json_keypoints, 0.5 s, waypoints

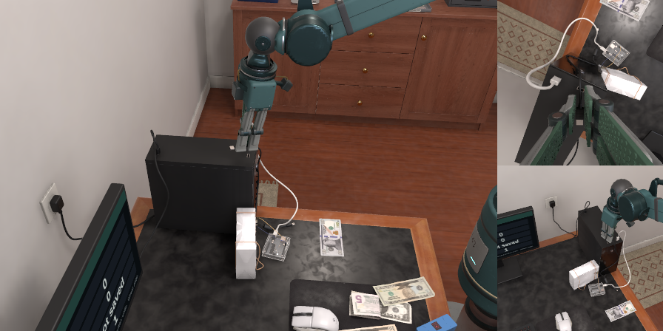R 855 41 323, 14 -1 -99, -40 92 -6, 14. Camera 735 1076 1065, 9 -78 -62, -99 -11 0
{"arm": {"points": [838.5, 42.2, 442.0, 861.7, 25.6, 324.2, 848.3, 56.5, 322.0]}}

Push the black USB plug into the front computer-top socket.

{"arm": {"points": [786.0, 49.4, 450.9, 847.2, 42.1, 347.5, 829.7, 48.2, 338.7]}}
